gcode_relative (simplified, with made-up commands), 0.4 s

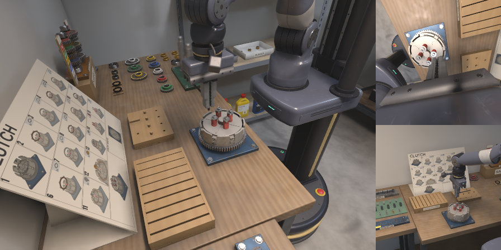R 457 184 1030, 1 1 -100, 100 7 1, 4. Base. Camera 635 631 1344, -20 -75 -63, -95 31 -8

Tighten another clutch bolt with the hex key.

G91 G1 X-14.7 Y1.2 Z-7.3 A-0.2 B-0.2 C22.6 S0.3
